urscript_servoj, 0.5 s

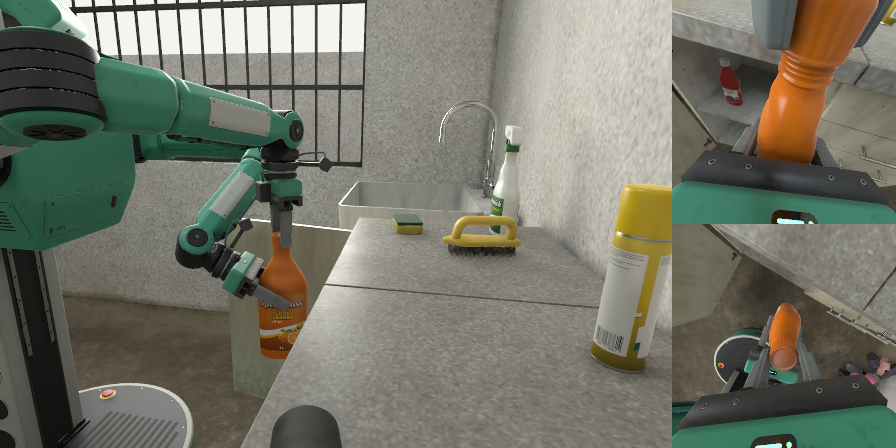R joints 106 20 -104 92 -76 81 -148, 593 -29 922, 0 0 -100, 62 -79 0, 39. L joints 92 3 -122 106 -151 92 -53, 599 -29 796, 86 13 -49, 15 -99 0, 61. Torso joints 526. Camera 831 -759 1155, -17 95 -26, 98 18 1
servoj([1.8429, 0.3409, -1.8126, 1.6056, -1.3211, 1.4156, -2.5914]) # right
rq_move(166) # right
servoj([1.6142, 0.0594, -2.1207, 1.8468, -2.6277, 1.6017, -0.9191]) # left
rq_move(113) # left
set_torso([0.526])

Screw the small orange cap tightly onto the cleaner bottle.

servoj([1.8521, 0.3322, -1.8539, 1.6050, -1.3078, 1.3806, -2.2772]) # right
rq_move(188) # right
servoj([1.6166, 0.0561, -2.1218, 1.8511, -2.6312, 1.6139, -0.9170]) # left
rq_move(136) # left
